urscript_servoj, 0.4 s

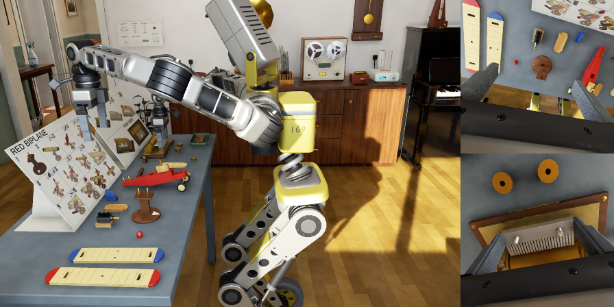R joints 92 64 -103 82 -87 79 -162, 475 -416 44, 0 0 -100, 2 100 0, 99. L joints 128 30 -115 68 -59 99 -147, 511 214 306, 0 0 -100, 0 -100 0, 110. Torso joints 311. Base. Camera 98 1184 612, 4 -93 -37, -100 -3 -3
servoj([1.6044, 1.1167, -1.7907, 1.4225, -1.5271, 1.3837, -2.8224]) # right
rq_move(25) # right
servoj([2.2305, 0.5268, -2.0001, 1.1937, -1.0282, 1.7210, -2.5570]) # left
rq_move(0) # left
set_torso([0.311])
set_base([0.000, 0.000, 0.0000])

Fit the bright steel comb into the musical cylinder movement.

servoj([1.6027, 1.1161, -1.7908, 1.4214, -1.5274, 1.3821, -2.8230]) # right
rq_move(0) # right
set_base([0.000, 0.000, 0.0002])
